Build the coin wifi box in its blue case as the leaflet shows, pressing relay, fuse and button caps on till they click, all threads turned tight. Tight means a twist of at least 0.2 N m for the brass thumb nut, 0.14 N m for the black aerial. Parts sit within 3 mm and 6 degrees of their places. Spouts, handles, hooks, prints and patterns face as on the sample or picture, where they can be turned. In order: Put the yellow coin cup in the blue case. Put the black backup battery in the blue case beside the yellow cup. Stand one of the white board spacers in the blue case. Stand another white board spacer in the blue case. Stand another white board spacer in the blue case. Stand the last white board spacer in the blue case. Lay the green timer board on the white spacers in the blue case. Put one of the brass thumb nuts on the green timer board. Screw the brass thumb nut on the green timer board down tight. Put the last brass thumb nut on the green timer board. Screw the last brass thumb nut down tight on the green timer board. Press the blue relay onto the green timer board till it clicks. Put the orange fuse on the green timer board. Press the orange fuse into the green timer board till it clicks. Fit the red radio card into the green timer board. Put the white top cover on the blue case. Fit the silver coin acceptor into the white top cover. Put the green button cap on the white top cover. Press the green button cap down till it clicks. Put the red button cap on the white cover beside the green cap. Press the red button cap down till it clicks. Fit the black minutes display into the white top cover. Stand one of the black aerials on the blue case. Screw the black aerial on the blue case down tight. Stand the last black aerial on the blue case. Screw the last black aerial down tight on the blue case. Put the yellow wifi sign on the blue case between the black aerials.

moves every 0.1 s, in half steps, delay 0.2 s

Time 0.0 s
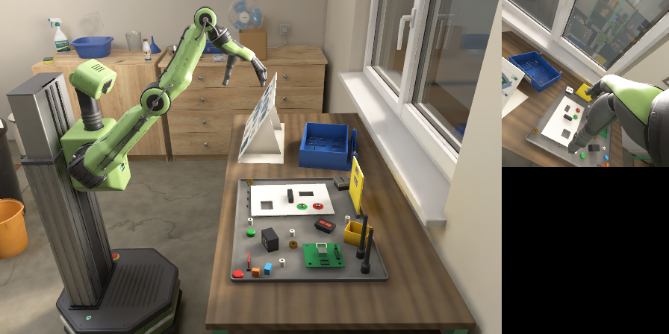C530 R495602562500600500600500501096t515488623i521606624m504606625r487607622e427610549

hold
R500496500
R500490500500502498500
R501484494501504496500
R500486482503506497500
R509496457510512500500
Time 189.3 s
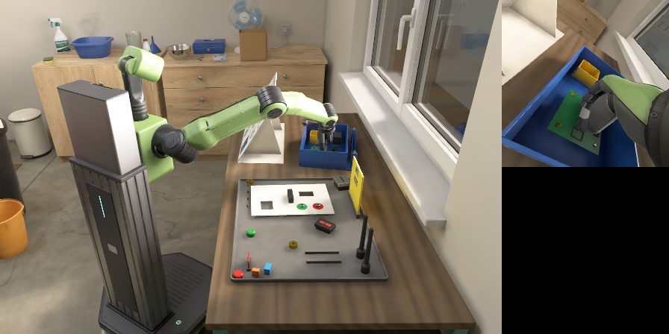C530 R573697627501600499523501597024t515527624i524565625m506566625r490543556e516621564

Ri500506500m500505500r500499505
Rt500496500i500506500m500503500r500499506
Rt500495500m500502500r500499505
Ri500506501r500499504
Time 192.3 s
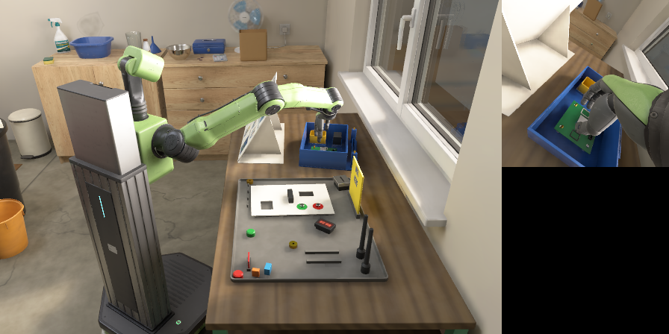C530 R567680623491600499506501600038t515520625i524574626m506573626r490541566e514616561

R481502485499488507500
R490500493500494503500
hold
hold
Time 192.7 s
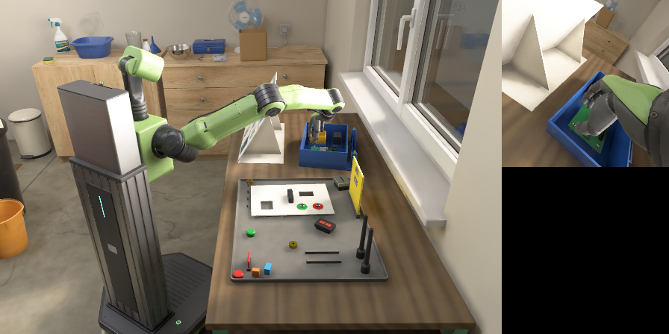C530 R562680619485599497495502600038t515520625i524574626m506573626r490541566e514617558

hold
B500500499
B500500492
R500500500 B500500481
R501500499 B500500468
B500500457
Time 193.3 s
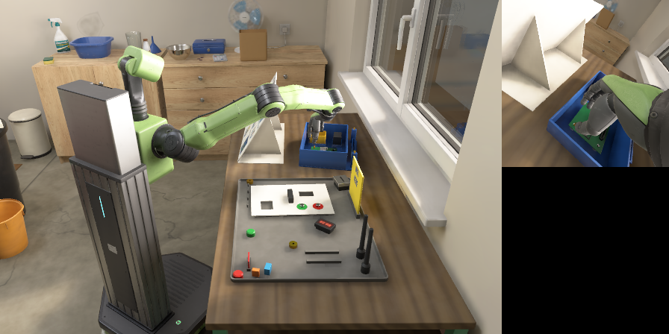C530 R562680618485599498496502600038t515520625i524574626m506573626r490541566e514617557

R500500497 B500500448
R500500497 B500500439
B500500432
B500500426
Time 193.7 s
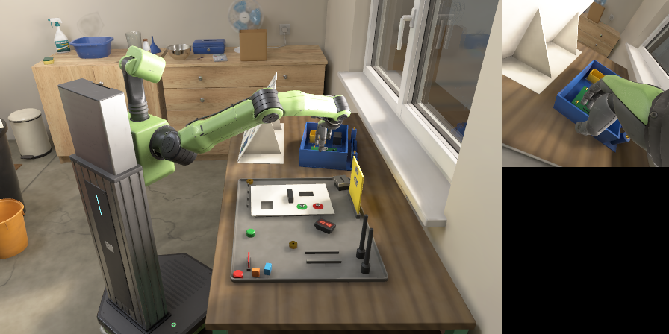C530 R566680598485599499507502600038t515520625i524574626m506573626r490541566e512617544

B500500422
R501500498 B500500420
B500500419
B500500419
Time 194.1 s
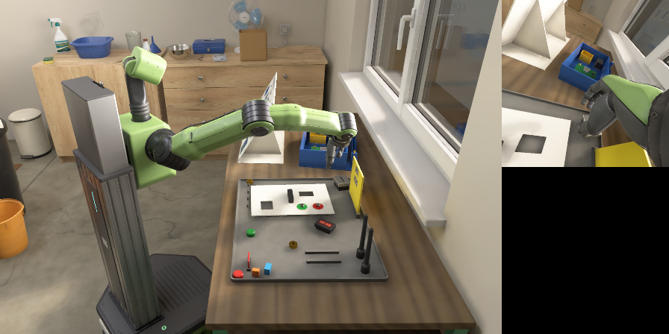C530 R569680561485599503528502596038t515520625i524574626m506573626r490541566e504617519

B500500421
B500500426
R500498502 B500500431
B500500439
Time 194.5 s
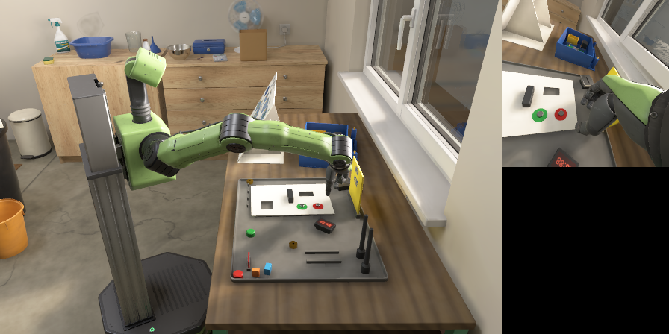C530 R563680521486599506550502587038t515520625i524574626m506573626r490541566e490617495

R500500504 B500500448
B500500458
B500500468
R500498502 B500500479
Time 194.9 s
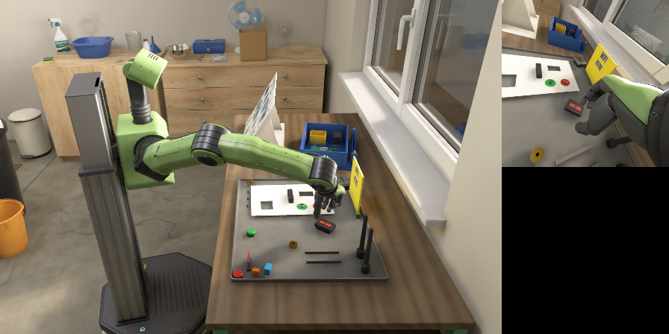C530 R551680491487599509565502576038t515520625i524574626m506573626r490541566e475617479

B500500491
R502500504
R502500504
R500500502
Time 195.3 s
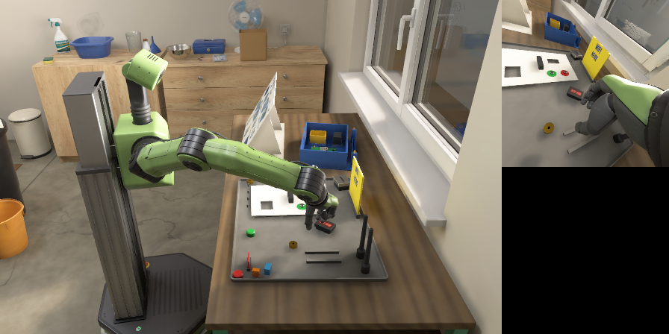C530 R545680480488599510570501572038t515520625i524574626m506573626r490541566e468617474

hold
hold
R490502503502494502500
R478506505504490504500
